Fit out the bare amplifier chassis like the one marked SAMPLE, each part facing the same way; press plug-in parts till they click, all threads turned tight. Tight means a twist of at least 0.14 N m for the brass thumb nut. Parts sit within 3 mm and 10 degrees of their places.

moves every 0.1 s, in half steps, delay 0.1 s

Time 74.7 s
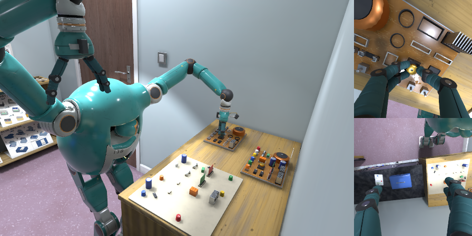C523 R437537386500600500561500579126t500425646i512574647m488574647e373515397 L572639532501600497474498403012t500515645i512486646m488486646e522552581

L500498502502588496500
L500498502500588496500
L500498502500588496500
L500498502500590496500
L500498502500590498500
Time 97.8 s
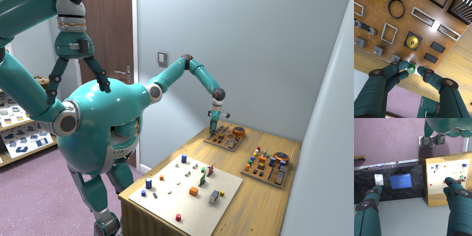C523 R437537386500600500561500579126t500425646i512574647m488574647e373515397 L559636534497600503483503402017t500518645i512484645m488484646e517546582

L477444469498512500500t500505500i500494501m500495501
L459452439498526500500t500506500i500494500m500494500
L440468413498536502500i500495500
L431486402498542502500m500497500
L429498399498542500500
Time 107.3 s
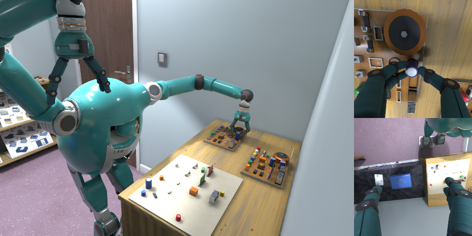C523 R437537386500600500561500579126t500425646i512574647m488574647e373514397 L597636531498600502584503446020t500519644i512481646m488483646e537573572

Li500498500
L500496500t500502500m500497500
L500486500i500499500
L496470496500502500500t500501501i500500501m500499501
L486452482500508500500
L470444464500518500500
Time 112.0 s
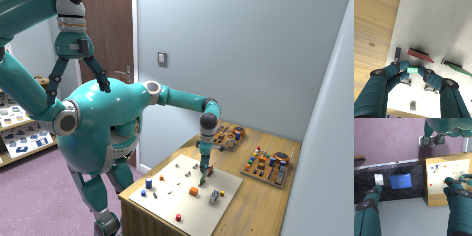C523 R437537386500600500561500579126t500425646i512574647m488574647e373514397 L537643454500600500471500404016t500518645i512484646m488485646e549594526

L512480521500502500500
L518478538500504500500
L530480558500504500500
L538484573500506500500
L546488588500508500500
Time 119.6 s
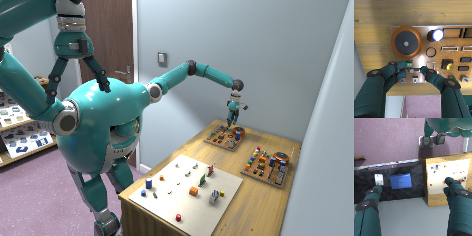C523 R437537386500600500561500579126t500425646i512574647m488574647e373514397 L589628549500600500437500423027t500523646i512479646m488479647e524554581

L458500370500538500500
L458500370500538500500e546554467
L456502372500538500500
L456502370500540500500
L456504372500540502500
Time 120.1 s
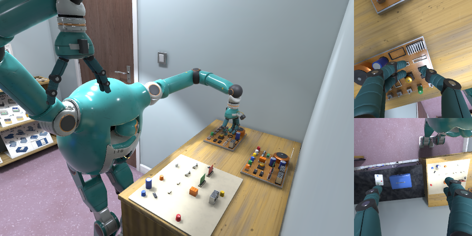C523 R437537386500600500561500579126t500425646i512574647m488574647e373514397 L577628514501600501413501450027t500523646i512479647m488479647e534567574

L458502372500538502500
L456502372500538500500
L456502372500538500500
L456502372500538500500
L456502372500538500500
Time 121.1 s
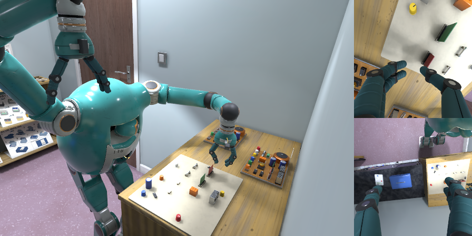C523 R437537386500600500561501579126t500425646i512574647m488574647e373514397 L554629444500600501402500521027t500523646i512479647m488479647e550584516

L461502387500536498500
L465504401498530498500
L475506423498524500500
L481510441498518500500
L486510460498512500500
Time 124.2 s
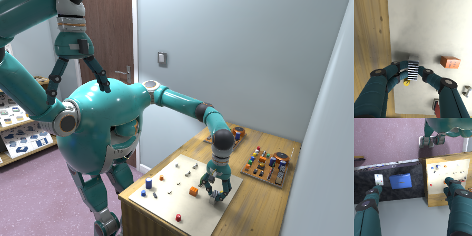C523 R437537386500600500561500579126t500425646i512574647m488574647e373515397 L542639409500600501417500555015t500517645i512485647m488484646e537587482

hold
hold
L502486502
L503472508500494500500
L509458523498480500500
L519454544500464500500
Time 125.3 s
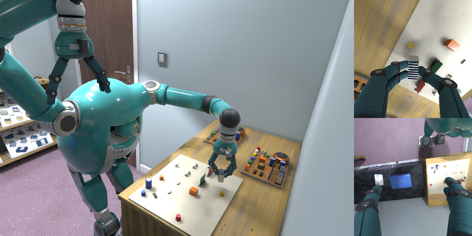C523 R437537386500600500561500579126t500425646i512574647m488574647e373515397 L552627430500600499400500500015t500516645i512485647m488484646e547583503

L546494608502412500500
L546492606500412500500
L546492606500414502500
L548494608502414502500
L548494608502412502500
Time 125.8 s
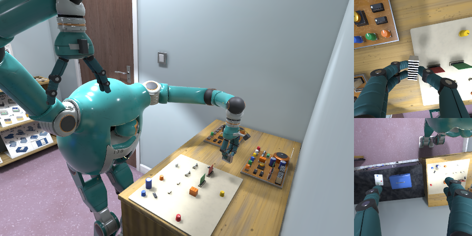C523 R437537386500600500561500579126t500425646i512574647m488574647e373515397 L564625459500600499433500426015t500516645i512485647m488484646e550581531

L548494606502412500500
L546492606500414500500
L546494608500414500500
L546494608502412502500
L548494606502412502500
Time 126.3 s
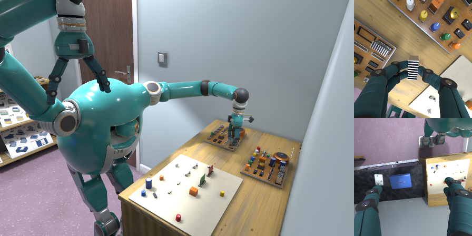C523 R437537386500600500561500579126t500425646i512574647m488574647e373515397 L577623489500600500509500400015t500516645i512485647m488484646e545576555

L547496604502416500500
L541508595502424500500
L535520580502436500500
L526532557500454500500
L516538536500472500500
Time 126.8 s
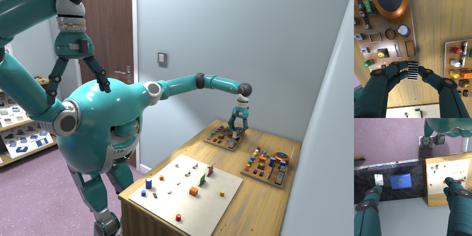C523 R437537386500600500561500579126t500425646i512574647m488574647e373515397 L588624513499600500570501429015t500516645i512485647m488484646e538570569

L508534517500486500500
L503526506500494500500
L500518502
L500510500
L500504500
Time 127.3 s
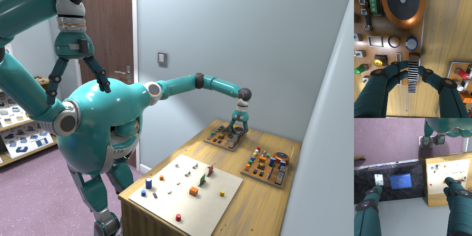C523 R437537386500600500561500579126t500425646i512574647m488574647e373515397 L591633520498600500583501444015t500516645i512485647m488484646e537571571

hold
hold
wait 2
L500504500502498500500
L500508498504498502500
L500510498504498502500
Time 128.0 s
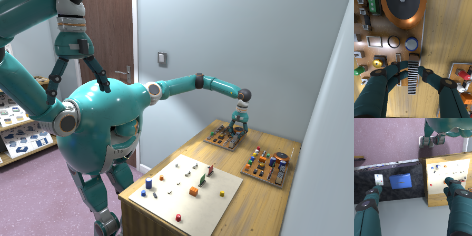C523 R437537386500600500561500579126t500425646i512574647m488574647e373515397 L591634520498600501583502445015t500516645i512485647m488484646e537571571

L500510498
L500510500
L500508500
L500506500
L500506500
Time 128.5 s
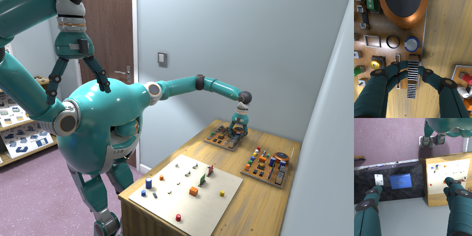C523 R437537386500600500561500579126t500425646i512574647m488574647e373515397 L591636520497600502584504445015t500516645i512485647m488484646e538573569

hold
L500502500
L500502500
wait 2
Lt500493498i500506498m500505498
Lt500499500i500501500m500501500
Lt500502500i500498500m500498500
Lt500503500i500497500m500497500
Lt500504500i500496500m500496500
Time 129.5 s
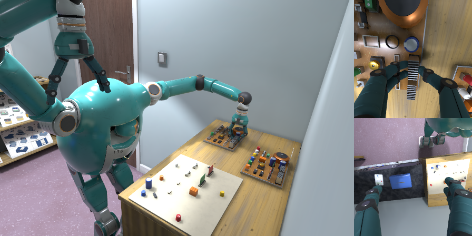C523 R437537386500600500561500579126t500425646i512574647m488574647e373515397 L591637520497600502584503445018t500518646i512483647m488483647e538573569

Lt500504500i500495500m500496500
hold
Li500498500
hold
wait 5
L498486498500502500500
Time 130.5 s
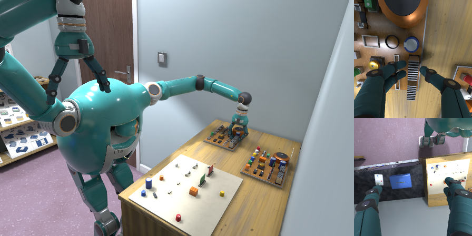C523 R437537386500600500561500579126t500425646i512574647m488574647e373515397 L591637520497600502584503445027t500523646i512478647m488479647e538573569

L497472494500504500500
L491456475500516500500
L481452452500530502500t500496500i500504500m500503500
L469464418500550502500t500495499i500504499m500503499
L458482391498566500500t500497500i500503500m500503500
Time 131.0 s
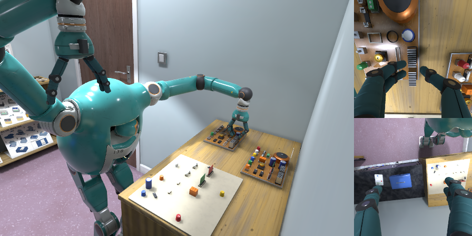C523 R437537386500600500561500579126t500425646i512574647m488574647e373515397 L589629515497600502576504436026t500522646i512479647m488479647e539572567

L454496378498574500500t500495498i500504499m500504499
L454504378498574500500t500501500i500501500m500501500
L452510378498574502500t500501500
L452510378498574502500
L454508378498576500500i500499500e519518406
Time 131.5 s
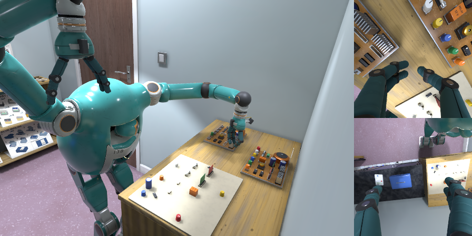C523 R437537386500600500561500579126t500425646i512574647m488574647e373515397 L578627486498600502527503404018t500518645i512483646m488483646e547580549

L453508380498576500500
L452508378498574500500
L452510378496574500500
L454510378496574500500
L453510382498574498500
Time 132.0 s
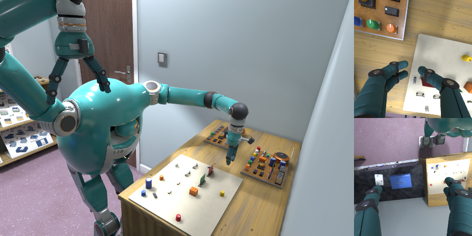C523 R437537386500600500561500579126t500425646i512574647m488574647e373515397 L564630450499600501451501413020t500519645i512482646m488482646e550585521

L458508393498568498500
L462510407498558500500
L470512426498546500500
L478512443498534498500
L486510462498524498500
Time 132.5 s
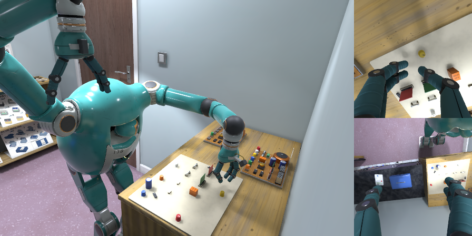C523 R437537386500600500561500579126t500425646i512574647m488574647e373515397 L553633422499600501411500455020t500519645i512482646m488482646e544585495

L491510477498516500500
L497510490
L498508496500502500500
hold
hold
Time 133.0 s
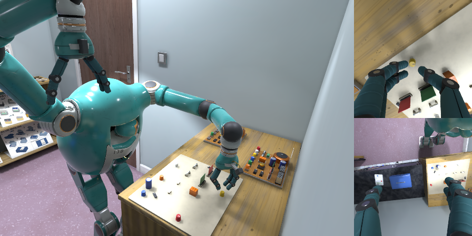C523 R437537386500600500561500579126t500425646i512574647m488574647e373515397 L551636416500600500406500467020t500519645i512482646m488482646e541586489

hold
hold
hold
L500502500500488500500
L502506498500478502500
L502512498500476502500
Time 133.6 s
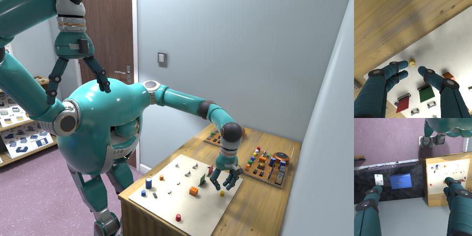C523 R437537386500600500561500579126t500425646i512574647m488574647e373515397 L551636416500600500408500462020t500519645i512482646m488482646e541586489

L500514500500480500500
L500518500
L500522500500496500500
L500520500
L500514500
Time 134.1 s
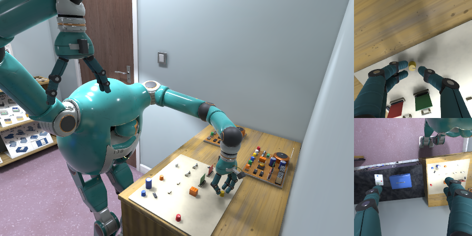C523 R437537386500600500561500579126t500425646i512574647m488574647e373515397 L551641416499600500413500451020t500519645i512482646m488482646e541588489

L500510500
L500506500t500496500i500504500m500503500
Lm500504500
Lt500495500i500504500
Lt500495500i500505500m500504500
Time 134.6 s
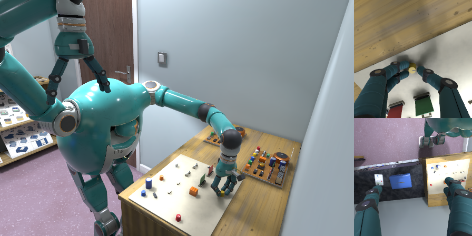C523 R437537386500600500561500579126t500425646i512574647m488574647e373515397 L551643416499600500413500451014t500516645i512485646m488485646e541589489

Lt500496500m500504500
Lt500501500i500502500m500504500
Lt500501500i500499500m500504500
Lm500505500
Lm500505500
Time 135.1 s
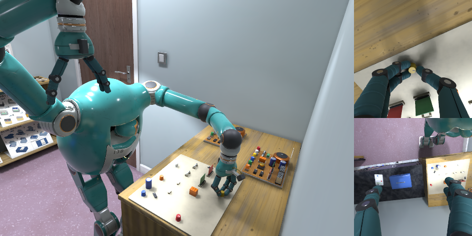C523 R437537386500600500561500579126t500425646i512574647m488574647e373515397 L551642416499600500413500451011t500515646i512487647m488489647e540589489

Lm500505500
Li500501500
Lt500494498i500505499m500504498
Lt500489496i500508497m500507496
Lt500486494i500510496m500509495
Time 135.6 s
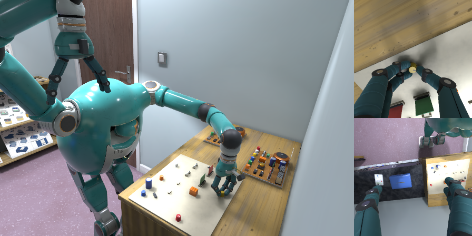C523 R437537386500600500561500579126t500425646i512574647m488574647e373515397 L551642416499600500413500451008t500515646i512487647m488492647e541589489

Lt500489495
Lt500489495
Li500510496
Lm500507497
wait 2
L499490506500498500500
L502480516500494500500
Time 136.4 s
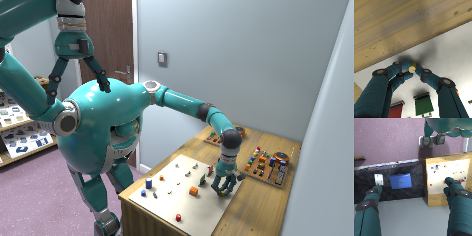C523 R437537386500600500561500579126t500425646i512574647m488574647e373515397 L551642416499600500413500451005t500513645i512488646m488493646e541589489

L508474539500484500500
L511476566500472502500
L513482594502458502500
L517488613502450502500t500488495i500511496
L518490621502448502500t500487494i500512495m500509497
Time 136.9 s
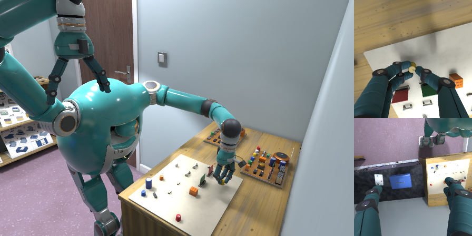C523 R437537386500600500561500579126t500425646i512574647m488574647e373515397 L553637430499600500425500434005t500513645i512488646m488494646e546588503

L518492623502446502500t500485493i500513494m500510496
L518492623504446502500t500484493i500514494
L518492623504448502500
L520494623504448502500
L520494623502446502500
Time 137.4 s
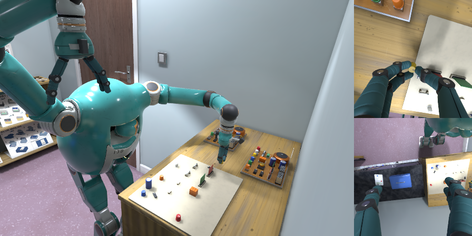C523 R437537386500600500561500579126t500425646i512574647m488574647e373515397 L558634464498600501466500406003t500512645i512488646m488495646e550586536

L518492621502446502500t500489495i500516493m500499501
L518492621504448500500t500492497i500514495m500501500
L518494621504448500500
L518494623504448502500i500514494
L518492623504446502500
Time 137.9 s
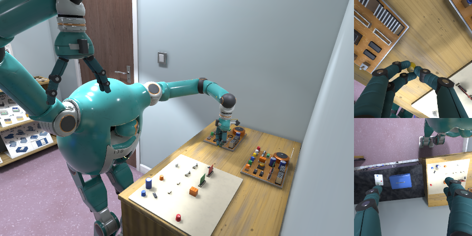C523 R437537386500600500561500579126t500425646i512574647m488574647e373515397 L562633494497600502511502401000t500510645i512487647m488502643e540574566

L518492623504446500500
L518492623504448500500
L519492619504450500500
L518494609504454498500
L515498596504458498500
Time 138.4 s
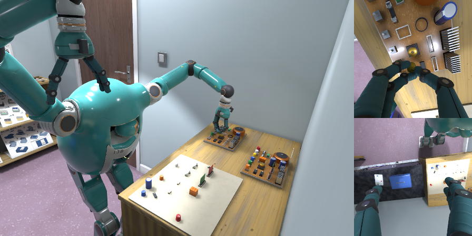C523 R437537386500600500561500579126t500425646i512574647m488574647e373515397 L567630530495600503562505421000t500510645i512487647m488502643e522552582

L511502578502466500500e471474511
L508504557502476500500
L506506539502484500500
L503508525502490500500
L503508512502494500500
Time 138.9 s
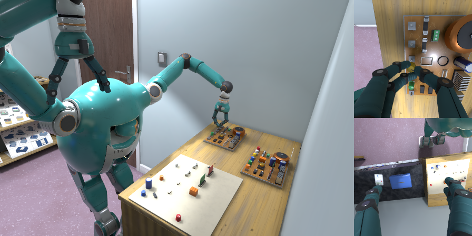C523 R437537386500600500561500579126t500425646i512574647m488574647e373515397 L570631549495600503581506442000t500510645i512487647m488502643e515545584

L502506504
L500504502
hold
hold
hold
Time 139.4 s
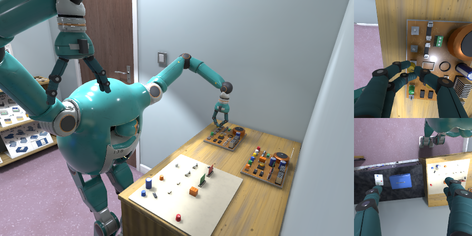C523 R437537386500600500561500579126t500425646i512574647m488574647e373515397 L571632551494600504583507445000t500510645i512487647m488502643e515545584

hold
L500500498498486500500
L502500498498472500500
L502500498498466500500
L500500498496468500500
L500502498498474500500
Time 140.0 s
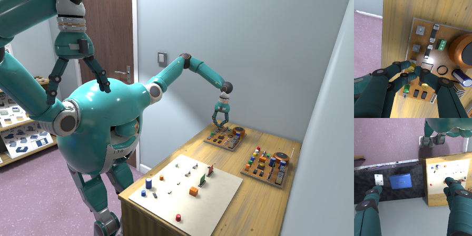C523 R437537386500600500561500579126t500425646i512574647m488574647e373515397 L571632551494600502592506462000t500510645i512487647m488502643e515545584

L500506498498482500500
L502508500498490500500
L500508500
L500508500
L500510500
